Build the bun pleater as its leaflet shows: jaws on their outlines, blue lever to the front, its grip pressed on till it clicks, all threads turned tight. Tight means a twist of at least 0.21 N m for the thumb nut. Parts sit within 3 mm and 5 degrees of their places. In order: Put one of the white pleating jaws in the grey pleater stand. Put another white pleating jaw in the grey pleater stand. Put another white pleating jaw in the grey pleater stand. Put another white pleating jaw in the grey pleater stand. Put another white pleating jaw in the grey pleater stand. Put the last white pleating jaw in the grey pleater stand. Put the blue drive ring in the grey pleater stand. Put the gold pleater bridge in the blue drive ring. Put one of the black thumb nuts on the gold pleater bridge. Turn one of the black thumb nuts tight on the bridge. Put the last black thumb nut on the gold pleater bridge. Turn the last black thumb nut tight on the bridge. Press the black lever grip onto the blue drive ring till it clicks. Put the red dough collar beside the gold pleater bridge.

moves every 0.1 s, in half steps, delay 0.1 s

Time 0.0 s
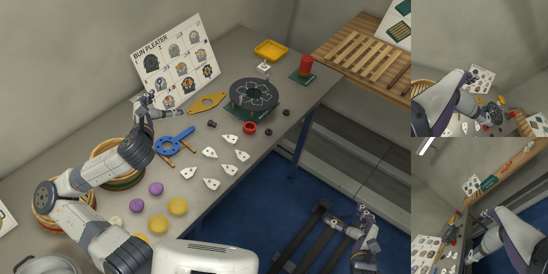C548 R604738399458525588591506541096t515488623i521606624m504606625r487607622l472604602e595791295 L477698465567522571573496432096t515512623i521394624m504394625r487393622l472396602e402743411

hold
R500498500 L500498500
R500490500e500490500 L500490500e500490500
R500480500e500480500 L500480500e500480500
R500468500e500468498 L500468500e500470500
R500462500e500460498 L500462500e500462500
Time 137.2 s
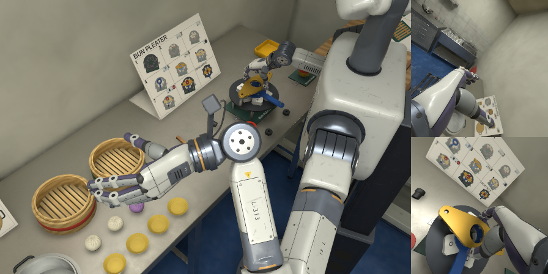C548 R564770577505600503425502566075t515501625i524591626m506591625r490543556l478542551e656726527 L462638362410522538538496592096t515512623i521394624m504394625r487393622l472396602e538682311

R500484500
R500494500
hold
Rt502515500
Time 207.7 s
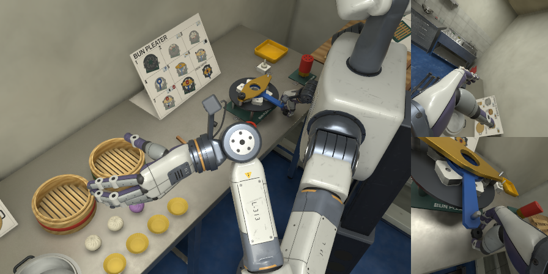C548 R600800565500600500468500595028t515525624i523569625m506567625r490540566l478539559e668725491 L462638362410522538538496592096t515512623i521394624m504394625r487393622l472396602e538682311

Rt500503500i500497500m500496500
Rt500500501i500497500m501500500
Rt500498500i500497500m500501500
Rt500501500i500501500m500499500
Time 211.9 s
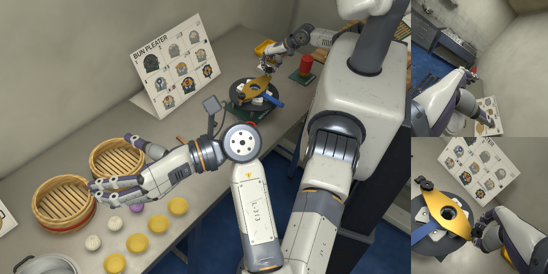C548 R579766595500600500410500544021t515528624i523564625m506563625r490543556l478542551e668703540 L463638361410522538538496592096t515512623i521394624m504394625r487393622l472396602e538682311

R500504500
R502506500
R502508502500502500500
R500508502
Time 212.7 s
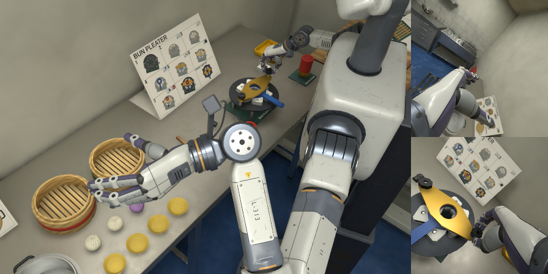C548 R579768595500600500411500545021t515528624i523564625m506563625r490543556l478542551e668704540 L462638362410522538538496592096t515512623i521394624m504394625r487393622l472396602e538682311

R500506500
R500504500
R500504500
hold
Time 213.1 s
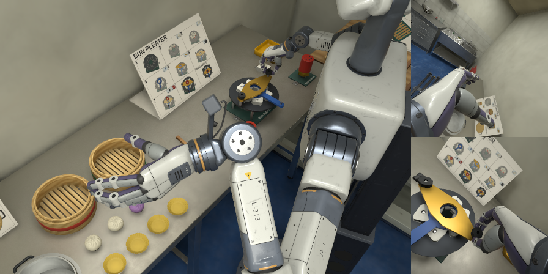C548 R579769595500600500411500545021t514528624i523564625m506563625r490543556l478542551e668704540 L462638362410522538538496592096t515512623i521394624m504394625r487393622l472396602e538682311

hold
hold
Rt503522493i499489496m500489495
R500502500t503520494i499490497m500490496
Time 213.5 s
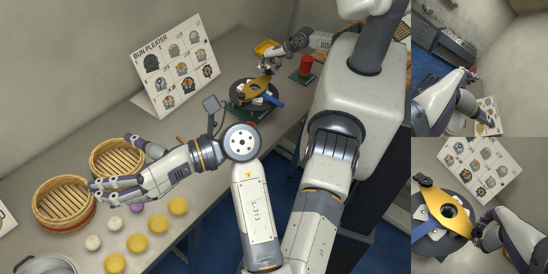C548 R579769595500600500411500545021t514528624i523564625m506563625r490543556l478542551e668704540 L462638362410522538538496592096t515512623i521394624m504394625r487393622l472396602e538682311

R500506500t503518495i499491497m500491496
Rt502516495i498492497
R500504498500512500500t502515496m500492497
R500500498500530500500
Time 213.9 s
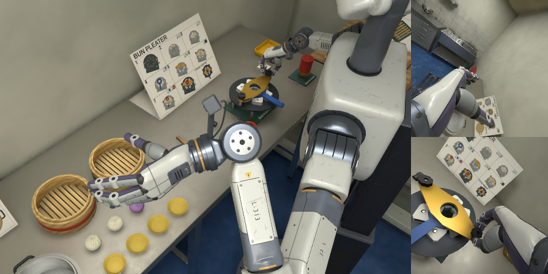C548 R579770595500600500411500545021t514527624i524564625m506563625r490543556l478542551e667704540 L462638362410522538538496592096t515512623i521394624m504394625r487393622l472396602e538683311

R500500498500560500500t502515496i499493498m500493497
R500500500500586500500t502514496
R502500500500600500500
R500500500500606500500
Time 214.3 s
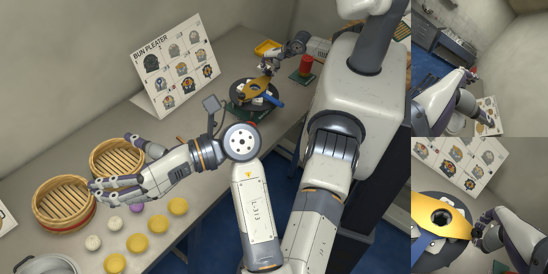C548 R579770595500600500434500575022t514527624i524564625m506564625r490543556l478542551e664716531 L463638362410522538538496592096t515512623i521394624m504394625r487393622l472396602e538682311

R500500500500606498500t502513497
R500500500500602498500
R500500500500570498500
Rt502511497i499495498m500495498
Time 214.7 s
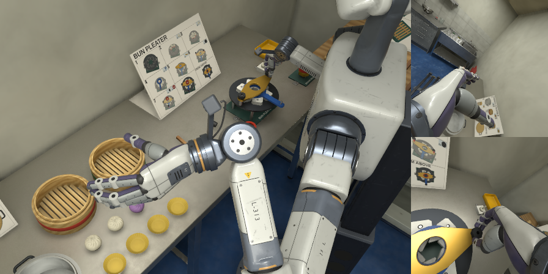C548 R580770595499600500501500600022t514527624i524564625m506564625r490543556l478542551e646735520 L462638362410522538538496592096t515512623i521394624m504394625r487393622l472396602e538682311

R500500498500502500500t501504499i500498499m500498499
R500498498500488500500t501499500i500501500m500501500
R500500500500454500500t500497500i500503500m500503500
R500500500500416498500t500495500i500505500m500504500
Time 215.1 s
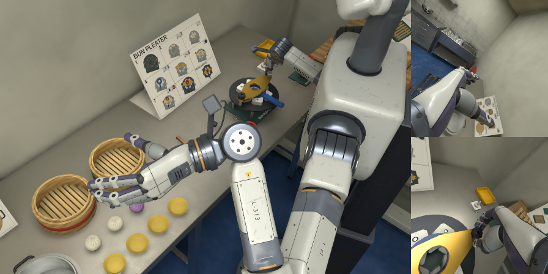C548 R580770595500600500511500599024t514526624i524565625m507565625r490543556l478542551e642737519 L463638362410522538538496592096t515512623i521394624m504394625r487393622l472396602e538682311

R500500500500394500500m500504500
R500498500500388500500t500498500m500505500r500499501l500499501
R500498500500392502500m500503500r501497503
R500498500500400502500t501500500i500501501r500498506l501498505
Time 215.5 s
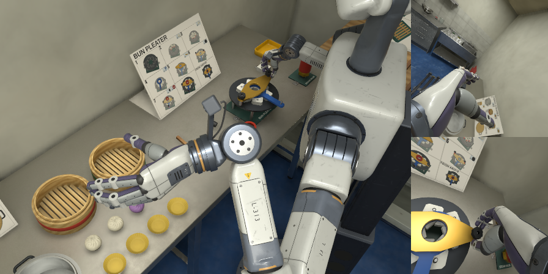C548 R579771595501600500447500585033t514522624i524570625m506569625r490542556l478542551e661722527 L463638361410521538538496592096t515512623i521394624m504394625r487393622l472396602e538683311

R500500500498408502500l501499503
R500500500498416502500r500500503l501499506
R500500502500418502500r500500502e482454554
R500498502500414502500r500500502l500499504
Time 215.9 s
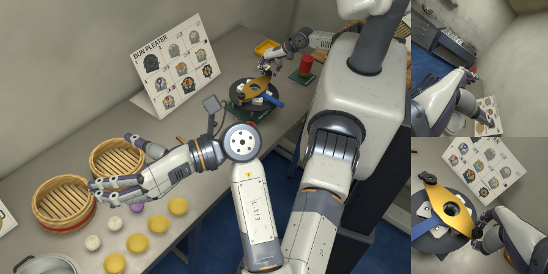C548 R580771595501600500406501534034t515522624i524571626m506571625r490540562l479540555e667700544 L462638362410521538538496592096t515512623i521394624m504394625r487393622l472396602e539683311

R498498500500408502500r500500502l500500502
R498498500500402502500r500500502
R498500500500394500500r500500502
R500500502500388500500r500500502
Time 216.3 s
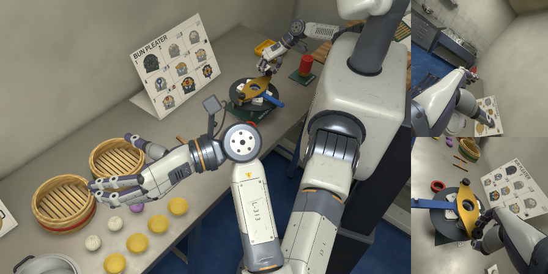C548 R579771594500600500404500471034t515522624i524571626m506571625r490540564l478539559e659698553 L463638362410522538538496592096t515512623i521394624m504394625r487393622l472396602e538683311

R500498502500386498500
R502498500500388498500
R504498501500388498500
R504500501498388498500
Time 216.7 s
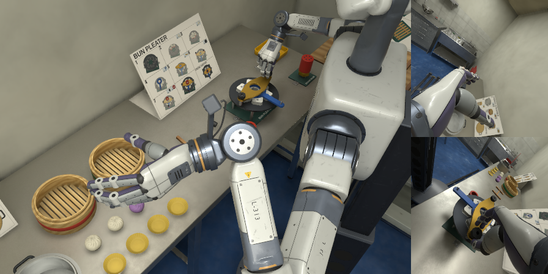C548 R579770595499600501454500411034t515522624i524571626m506571625r490540566l479539559e641697564 L462638362410522538538496592096t515512623i521394624m504394625r487393622l472396602e538682311

R502500500500386498500
R500500500501386496500e440498516
R500500500503386496500e454480520
R500498502501406496500t500504500i500494500m500495500
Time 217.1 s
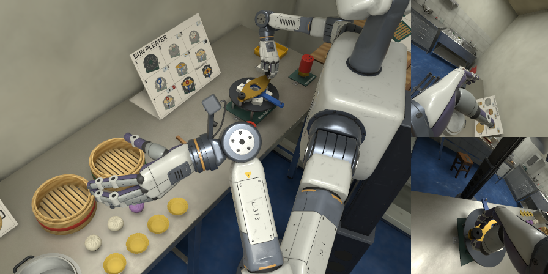C548 R580770594499600500531500405034t515522624i524571626m506571625r490540566l479539559e627699568 L462638362410522538538496592096t515512623i521394624m504394625r487393622l472396602e538682311

R502500500500444498500e486486508
R502502498500478500500t500504500i500494500m500495500
R502500502500494500500t500504501i500494500m500495500
R500500500500520500500t500499500i500493500m500495500
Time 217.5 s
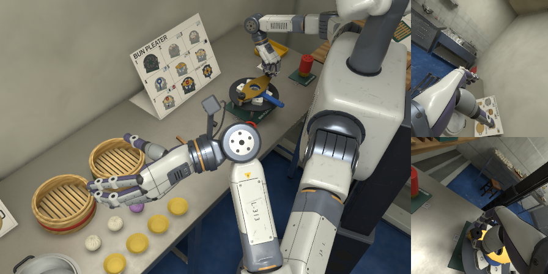C548 R580770595500600500569500428026t515525624i524566626m506566625r490540566l479539559e623695570 L462638361410522538538496592096t515512623i521394624m504394625r487393622l472396602e538682311

R500500500500564500500t501500500i499498500m500499500
R500502500500598500500t501506498i499496498m500497498r500500499
R498502502500612500500t502513497i498496498m499496498r500500497l500500498
R498500502500614500500t502516496i499493497m499493497l501500497
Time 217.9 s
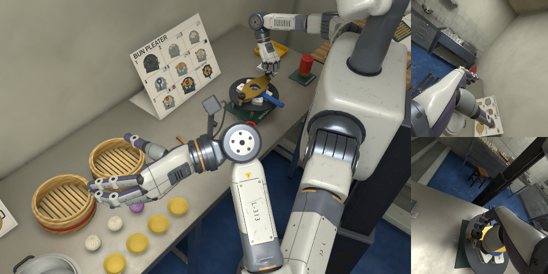C548 R580770594500600500539500408024t515525624i524563626m507565626r490540566l479539559e625695569 L462638362410522538538496592096t515512623i521394624m504394625r487393622l472396602e538683311

R498500500500612502500r500500497e567458498
R498500500500600502500i499492498r500500497l501501498e565436501
R498498500500574502500r500500497l501500498
R498498502500554500500r500500497l500500498
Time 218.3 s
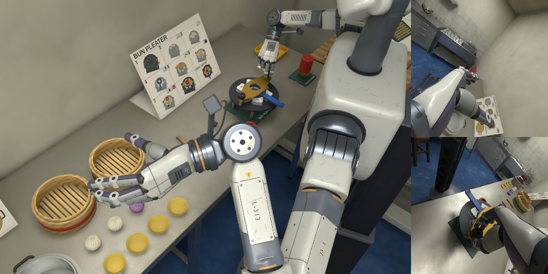C548 R580770595500600500463500407022t515527624i525563625m506564625r490540562l479540556e637688569 L463637362410521538538496592096t515512623i521394624m504394625r487393622l472396602e538683311

R498500502500546500500r500500497l500500498
R500500502502544502500
R500500500502544502500t501514497r500501498l500501498e520456502
R498500500500546500500e533482488
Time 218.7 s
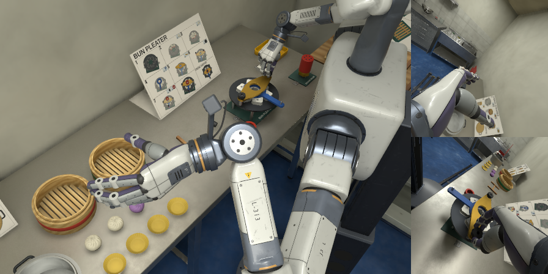C548 R580770595500600500432500427021t515527624i525563626m506564625r490540559l479540554e643678570 L462638362410522538538496592096t515512623i521394624m504394625r487393622l472396602e538683311

R498500500500548500500e545512477
R500500500500550500500r500501498l500501498e555528467
R500500500500552500500e558532460
R500500502500564500500e559534454
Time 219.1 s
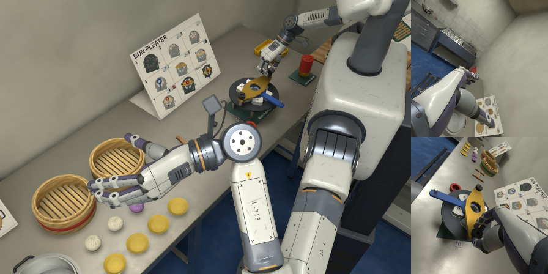C548 R579770595500600500411500453021t514527624i525562626m506564625r490541557l478541552e651678566 L463638362410522538538496592096t515512623i521394624m504394625r487393622l472396602e538683311

R502500502502578500500r499502499
R502500502502584500500
R502500500500570500500e524474488
R500500500500556502500t501512496i498491497e521492485
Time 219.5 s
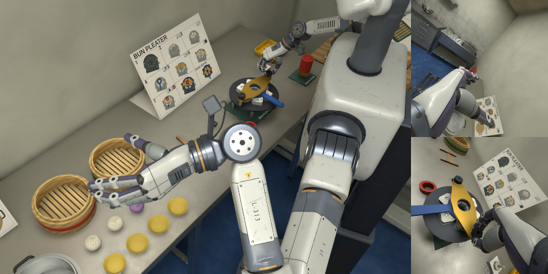C548 R580770595501600500400501503021t515528624i525563626m506565625r490542556l478542551e661679559 L463638361410521538538496592096t515512623i521394624m504394625r487393622l472396602e538683311

R500500500500550502500e522516478
R500500500500548500500e524540468
R502500500500556500500e529588440
R502500500500568500500
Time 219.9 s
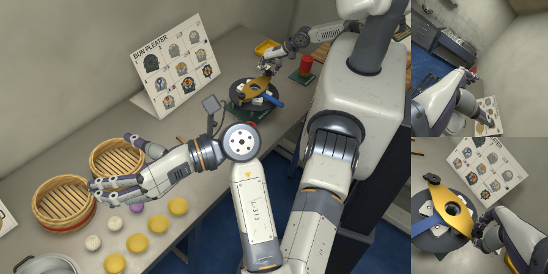C548 R579770595500600500408500539021t514527624i525563626m506564625r490543556l478542551e666682554 L462638362410522538538496592096t515512623i521394624m504394625r487393622l472396602e538683311

R502500502500576500500
R502500502500588498500
R502500502500602498500
R502500500502612498500
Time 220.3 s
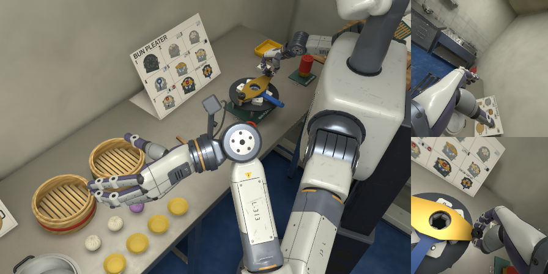C548 R579771595500600499440500580021t514527624i525563626m506564625r490543556l478542551e667706539 L462638362410522538538496592096t515512623i521394624m504394625r487393622l472396602e538682311

R502500500502614498500
R502498500500586498500
R502498500500544498500
hold
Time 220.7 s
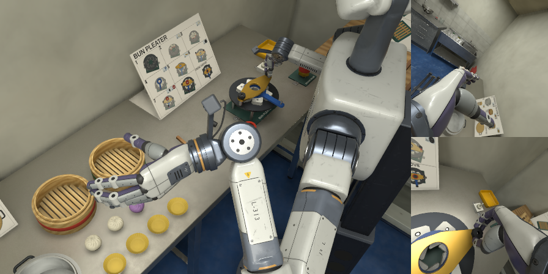C548 R579771595499600500510500600021t514527624i525563626m506564625r490543556l478542551e650728529 L462638362410522538538496592096t515512623i521394624m504394625r487393622l472396602e538682311

hold
hold
R502500498500496500500t501509498i498494498m500495498
R502500498500484500500t500503500i499498500m500499500
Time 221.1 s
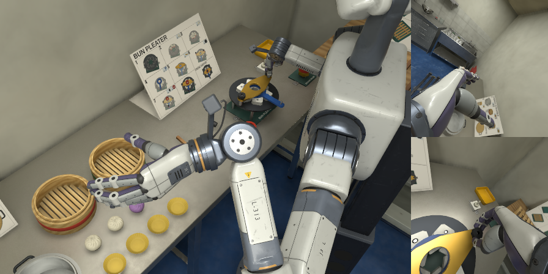C548 R579771595500600501515499599021t514527624i525563625m506564625r490543556l478542551e649729529 L462638362410522538538496592096t515512623i521394624m504394625r487393622l472396602e538683311

R502500500498448500500t500499500i500501500m500501500e554456514
R502500500498412500500t500497500i500503500m500504500
R502500498500392500500t499495500i500505500m500505500e590394540
R500500498500388500500
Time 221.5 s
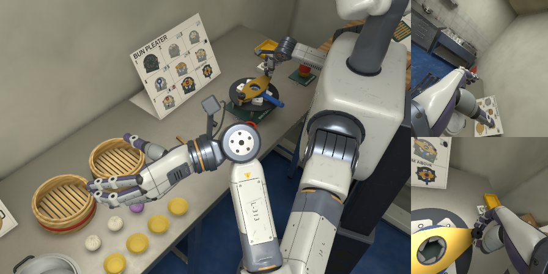C548 R579771595501600500482500598025t515525624i525565626m505566625r490543556l478542551e658721532 L462638361410522538538496592096t515512623i521394624m504394625r487393622l472396602e538683311

R498498500500402502500t499499500
R498498502500416502500t500501500i500504500m500502500r500499502l500499501
R500498500500424502500t501501500r500498506l501498505
R500498500500432502500t501500500m501501500r500499505l500499504e484400566
